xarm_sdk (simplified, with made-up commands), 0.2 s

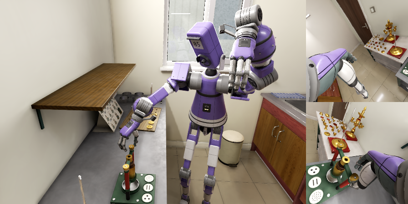R 564 -308 218, 0 0 -100, 87 -50 0, 44, tips 15 16 125, 24 74 125, 6 75 126, -10 40 66. L 586 121 620, 0 0 -100, -100 0 0, 96, tips 15 12 123, 21 -106 124, 4 -106 125, -13 -107 122. Base. Camera 1231 104 783, -85 -36 -38, -39 92 0
right.set_servo_cartesian([563.6, -307.8, 218.1, 179.9, 0.0, 60.2])
right.set_gripper_position(387)
right.move_thumb(14.7, 16.1, 124.8)
right.move_index(23.6, 74.5, 125.0)
right.move_middle(6.0, 75.1, 125.5)
right.move_ring(-9.7, 40.4, 66.0)
left.set_servo_cartesian([585.6, 121.4, 620.4, -180.0, -0.1, -90.0])
left.set_gripper_position(850)
left.move_thumb(15.1, 12.0, 123.1)
left.move_index(21.1, -105.7, 124.2)
left.move_middle(4.0, -106.2, 125.3)
left.move_ring(-12.5, -106.9, 121.5)
base.move(0.0, 0.0, 0.0)

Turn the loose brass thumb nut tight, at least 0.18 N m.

right.set_servo_cartesian([567.2, -306.0, 217.2, 179.9, 0.0, 60.2])
right.set_gripper_position(365)
right.move_thumb(15.5, 18.7, 124.8)
right.move_middle(6.0, 74.8, 125.5)
right.move_ring(-9.7, 40.6, 65.9)
left.set_servo_cartesian([585.8, 121.7, 620.0, -180.0, -0.1, -90.0])
